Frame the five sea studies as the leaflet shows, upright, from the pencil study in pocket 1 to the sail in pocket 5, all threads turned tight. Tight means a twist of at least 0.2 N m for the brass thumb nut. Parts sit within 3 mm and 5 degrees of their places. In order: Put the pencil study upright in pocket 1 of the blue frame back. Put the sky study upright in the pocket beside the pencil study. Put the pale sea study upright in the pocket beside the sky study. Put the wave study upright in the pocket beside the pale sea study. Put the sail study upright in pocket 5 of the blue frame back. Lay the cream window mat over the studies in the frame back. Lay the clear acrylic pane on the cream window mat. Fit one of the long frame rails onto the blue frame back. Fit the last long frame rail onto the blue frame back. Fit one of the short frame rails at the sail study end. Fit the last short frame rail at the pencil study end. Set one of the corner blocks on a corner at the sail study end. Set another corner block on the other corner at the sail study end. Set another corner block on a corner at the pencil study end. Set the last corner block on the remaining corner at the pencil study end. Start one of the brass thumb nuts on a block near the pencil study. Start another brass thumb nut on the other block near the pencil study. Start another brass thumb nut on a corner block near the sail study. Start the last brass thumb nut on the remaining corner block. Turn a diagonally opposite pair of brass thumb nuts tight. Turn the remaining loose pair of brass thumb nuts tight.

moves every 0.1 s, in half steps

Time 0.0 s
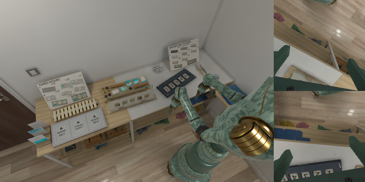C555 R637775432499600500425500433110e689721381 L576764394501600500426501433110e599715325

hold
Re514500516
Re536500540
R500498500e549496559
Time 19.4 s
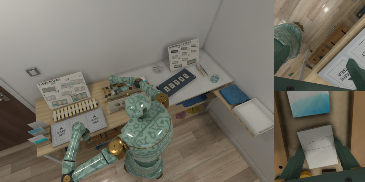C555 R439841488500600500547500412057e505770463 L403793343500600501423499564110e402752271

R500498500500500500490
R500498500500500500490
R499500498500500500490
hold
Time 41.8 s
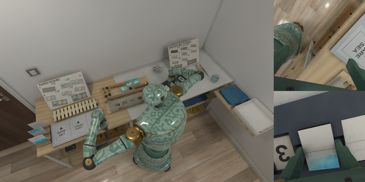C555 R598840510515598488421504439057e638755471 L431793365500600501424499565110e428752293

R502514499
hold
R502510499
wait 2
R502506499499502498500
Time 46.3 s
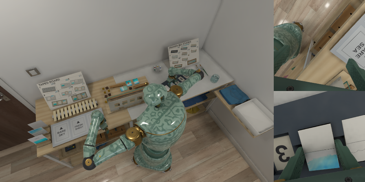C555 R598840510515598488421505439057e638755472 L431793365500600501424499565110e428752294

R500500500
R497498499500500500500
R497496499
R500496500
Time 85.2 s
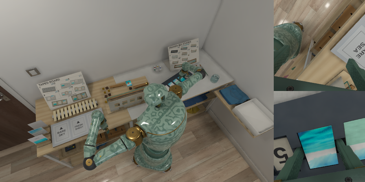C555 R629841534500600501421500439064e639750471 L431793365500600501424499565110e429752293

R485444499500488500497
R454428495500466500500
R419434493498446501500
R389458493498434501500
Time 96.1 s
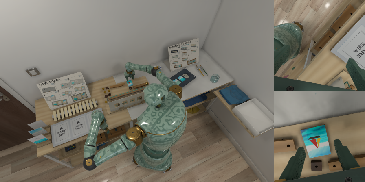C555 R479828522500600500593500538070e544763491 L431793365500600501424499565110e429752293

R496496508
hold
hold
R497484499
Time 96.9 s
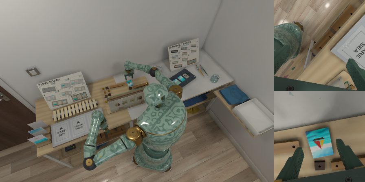C555 R477827523500600500593500538063e540762489 L431793365500600501424499565110e429752293

hold
hold
hold
hold
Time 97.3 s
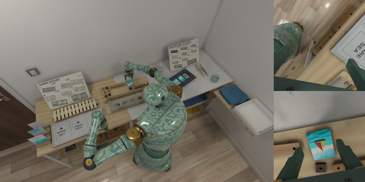C555 R476828523500600500592500538063e539763488 L431793365500600501424499565110e429752293

hold
R507518489
R511534477
R510542475
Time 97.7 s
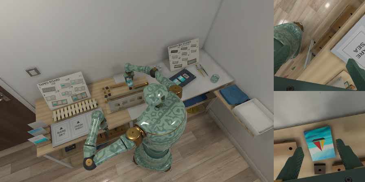C555 R477833520500600500592500538063e542765489 L431793365500600501424499565110e429752293

R508536480
R506530487
R504522494
R501518497
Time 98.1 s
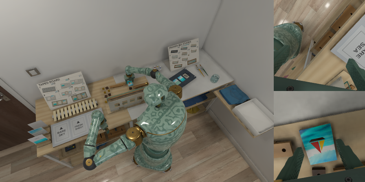C555 R478839518500600500593500538063e543768489 L431793365500600501424499565110e429752293

R499516498
R499508498
hold
hold
hold
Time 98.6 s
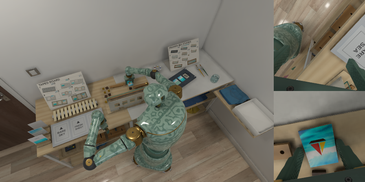C555 R478840517500600500592500538063e543769489 L431793365500600501424499565110e429752293

hold
R500500500500500500460
R502500499500500500460
R502500499500500500460
R500498500500500500490
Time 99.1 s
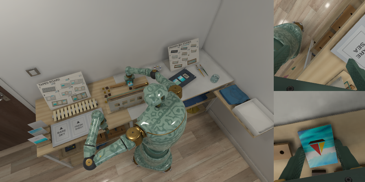C555 R478840517500600500592500538057e543769489 L431793365500600501424499565110e429752293

R500498500500500500490
R500498500500500500490
hold
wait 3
R506474500500502500500e513480512
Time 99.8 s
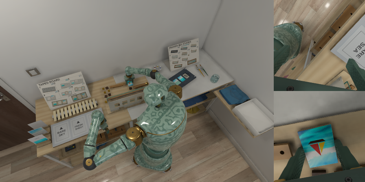C555 R478840518500600500593500538057e543769488 L431793365500600501424499565110e429752293

R518450502500508500500
R555440510500526500500
R593446516498544501500
R617452520498552501500
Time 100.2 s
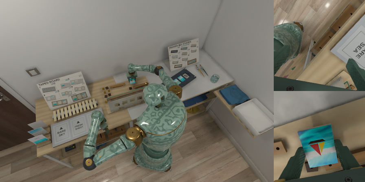C555 R488830520499600501598500521057e557762496 L431793365500600501424499565110e429752293

R623456518497554499500
R624456520499556498500
R624456520497556499500
R624456520497556499500e611464497
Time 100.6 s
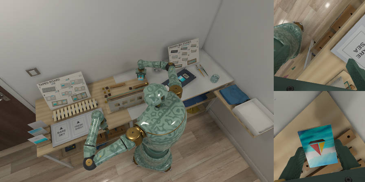C555 R513821524499600501598501482057e582756500 L431793365500600501424499565110e429752293

R624458520497556499500
R624458520499556498500
R624456520499556498500
R624456520499556498500
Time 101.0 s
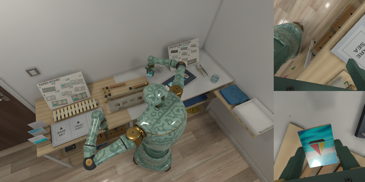C555 R539812528500600501584501445057e604751496 L431793365500600501424499565110e429752293

R621456519497554499500
R622456521497556499500
R622458521499556498500
R624458520499556498500
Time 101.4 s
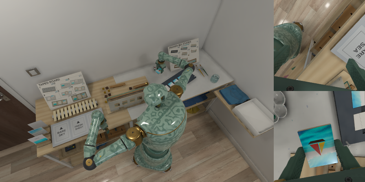C555 R561804532499600500560500420057e621749487 L431793365500600501424499565110e429752293

R624458520500554500500
R624456522500556500500
R624460522499556498500
R624474520499556498500
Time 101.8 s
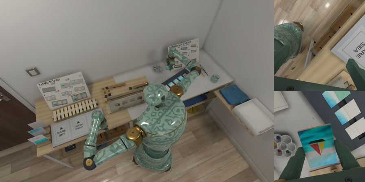C555 R589795536499600500519500402057e632750478 L432793365500600501424499565110e429752293

R630488520499556498500
R631502522499558498500e528508471
R626516521501558497500e521514480
R610548518501558497500e515510482
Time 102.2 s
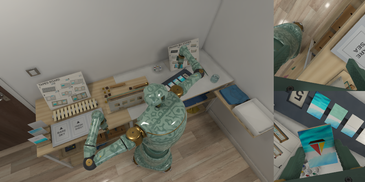C555 R615795541499600499478499402057e638751473 L432793365500600501424499565110e429752293

R595578515502558499500e512506487
R583596513502556499500e507508495
R579602512502556499500
R572602511502552499500
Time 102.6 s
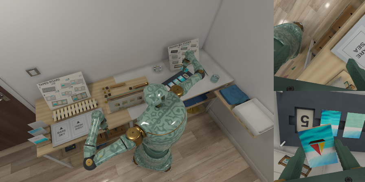C555 R631811543499600499445499416057e638752472 L431793365500600501424499565110e429752293

R565600511501550497500
R548582509501536497500
R530558506502522499500
R514530504
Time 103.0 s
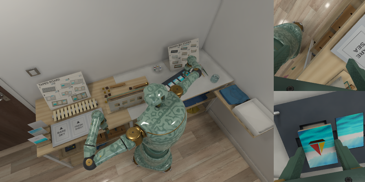C555 R643830545500600499422499437057e633753478 L431793365500600501424499565110e429752293

R506510500502502499500
hold
hold
R499510503502500499500
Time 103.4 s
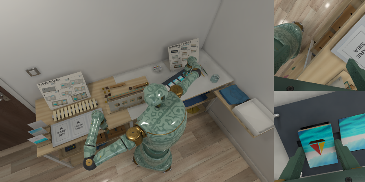C555 R644832545500600500421500439057e633753478 L431793365500600501424499565110e429752293

R501520502
R501522502502500499500
R501516502502500499500
R502510499
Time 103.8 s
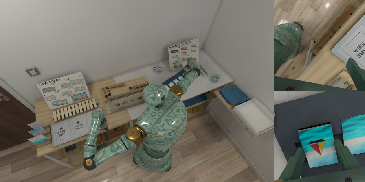C555 R644837546500600501421501439057e631754479 L431793365500600501424499565110e429752293

hold
hold
R500498500
hold
R498502501
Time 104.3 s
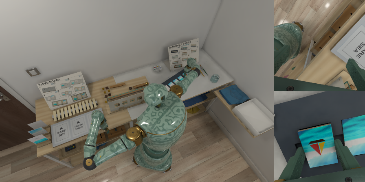C555 R644837546500600501421501439057e631754479 L431793365500600501424499565110e429752293

R497504499
R499504498
hold
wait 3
R500500500
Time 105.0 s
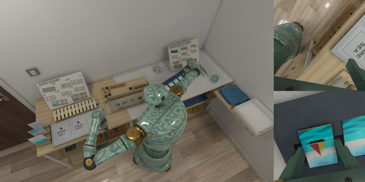C555 R644838546500600501421501439057e631754480 L431793365500600501424499565110e429752293

hold
hold
hold
R502504499
R503508501
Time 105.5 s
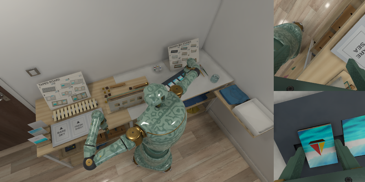C555 R644838546500600501421501439057e630754480 L431793365500600501424499565110e429752293

R503512501
R503516501
hold
hold
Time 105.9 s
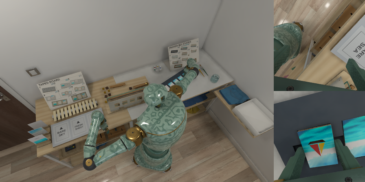C555 R644839546499600501421500439058e629754481 L431793365500600501424499565110e429752293

hold
R503506501
R502504499
R502500499
R502498499
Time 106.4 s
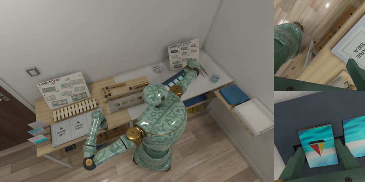C555 R644839546500600501421501439057e630754481 L431793365500600501424499565110e429752293

R500496500
hold
R500498500
hold
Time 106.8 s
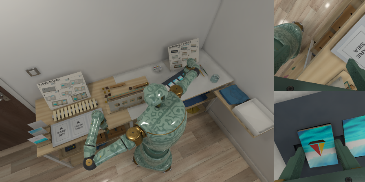C555 R644839546500600501421501439057e630754480 L431793365500600501424499565110e429752293

hold
R499502498
R501506497
R502510499
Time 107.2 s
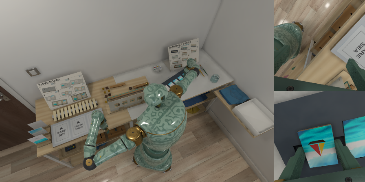C555 R644840546500600501421501439057e630754481 L431793365500600501424499565110e429752293

R500512500
R500508500
hold
hold
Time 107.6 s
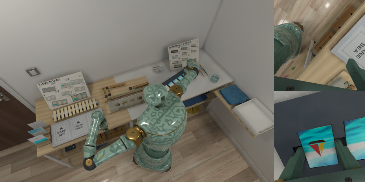C555 R644841546501600502421502439057e629754482 L431793365500600501424499565110e429752293

hold
R500502500500502500510
R500502500500502500507
hold
hold
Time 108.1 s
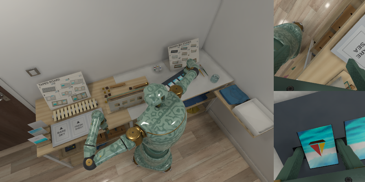C555 R644841546501600502420501439064e629754481 L431793365500600501424499565110e429752293

hold
hold
R497474499501498502500 L501480497
R492446494499494503500 L501462496
R469426477498480501500 L501456496
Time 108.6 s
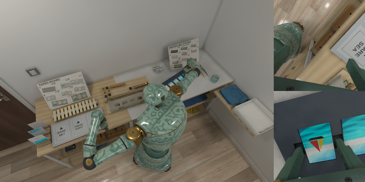C555 R643836546500600501422501438064e632754478 L432789365500600501424499565110e429751293

R440422462500464500500 L499462496
R416430449502454499500 L499478498
R400446440499450498500
R394456435497450499500
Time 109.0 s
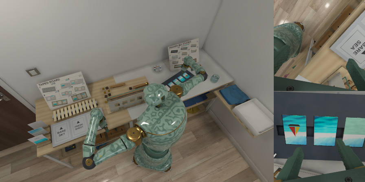C555 R627822536500600502443502418064e643751465 L432784364500600501424499565110e428749294

R392460434496450501500
R391460432496450501500
R389460431496448501500
R391460432496448501500e499496503
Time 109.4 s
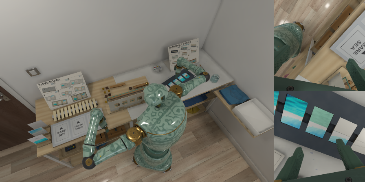C555 R605813522500600502476502403064e646748462 L432784364500600501424499565110e428749294

R391460432496450501500e492500513
R392460434498450501500e485500524
R389458433498448501500e477498536 L499498498
R389458431498448501500e462498549
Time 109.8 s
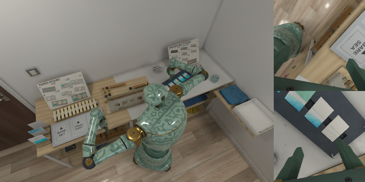C555 R586806511500600502508502400064e643748466 L432784364500600501424499565110e429749294

R391460430496448499500e453502559
R391460432496448499500
R391460432498448501500
R394466434498450501500
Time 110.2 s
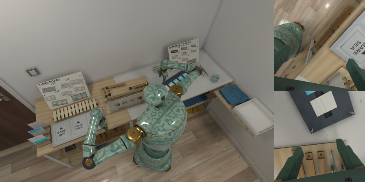C555 R563797497500600501543501410064e631748480 L431784364500600501424499565110e429749294

R399470436498454501500
R417486446498462501500
R440500462498472501500
R469504479498486501500
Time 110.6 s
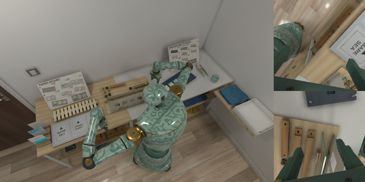C555 R543793485500600500570500428064e614749491 L431784364500600501424499565110e429749294

hold
hold
hold
B500500499
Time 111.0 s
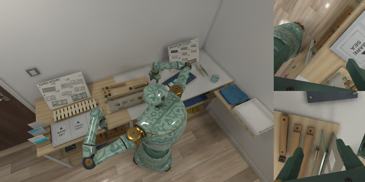C555 R541793484500600500571500430064e613749492 L431784364500600501424499565110e429749294

B499498495
B497494487
B495489477
B492484467
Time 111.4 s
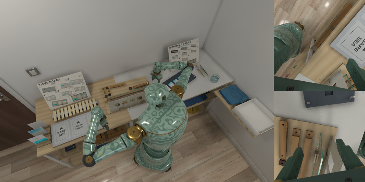C555 R548793485500600500568500427064e620749491 L433784369500600501427499568110e429749299

B490480458
B488477450
B486474442
B484471435
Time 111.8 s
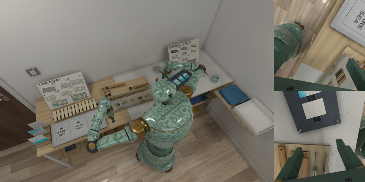C555 R575793488500600500557500418064e647749483 L445784389500600501437500578110e430749320

B483467429
B481465424
B480464420
B479463417
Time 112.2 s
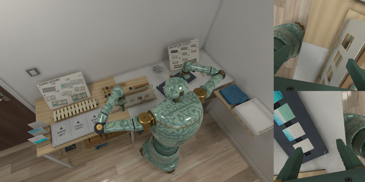C555 R616793484500600500538500408064e685749464 L469784416500600500455500589110e439749352

B478461415
B479462417
B479462418
B480463419
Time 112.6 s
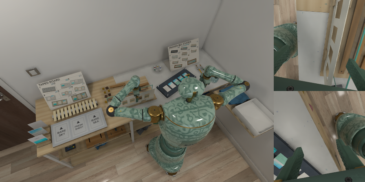C555 R661793469500600500515500401064e723749432 L501784439500600500479500598110e457749385

B481465424
B482467427
B483469433
B485472439
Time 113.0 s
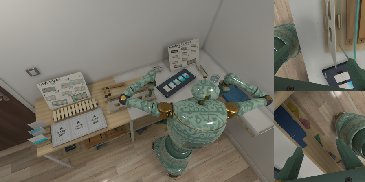C555 R696793448500600500493500400064e749749399 L533784452500600500500500600110e478749408

R497498499 B487475446
B489480455
B491483464
B494487473
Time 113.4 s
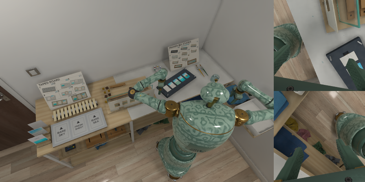C555 R716793430500600500480500402064e761749374 L555784457500600500513500599110e495749421

B497492483
hold
hold
hold
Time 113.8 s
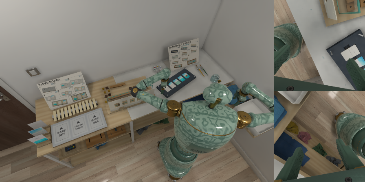C555 R719793426500600500477500403064e764749369 L560784458500600500516500599110e499749424

hold
hold
hold
hold
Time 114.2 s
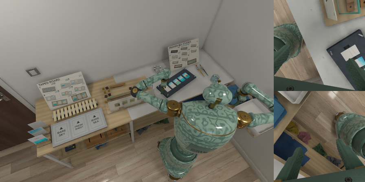C555 R719793426500600500477500403064e763749369 L560784458500600500516499599110e498749424

L475500494500496500460
L448500491500490500460
L416500485500482500460
L393502480500478500460
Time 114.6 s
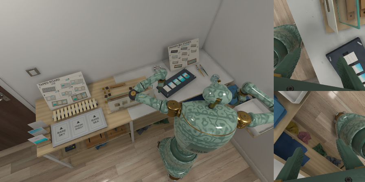C555 R719793426500600500477500403064e763749369 L550784457501600501510499600070e494748414

L380502479500476500460
L376502480498476501484
L378502479499476503500
L378502479499476503500e495492415
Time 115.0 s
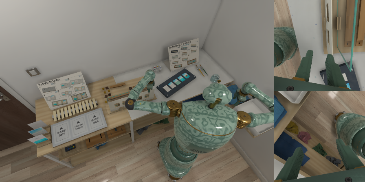C555 R719793426500600500477500403064e763749369 L524785453501600500492500600026e489744390

L378502479500476500500e500502428
L376502480500474500500e502504440
L381502483499476503500e503500461
L390502484499478503500e503504471
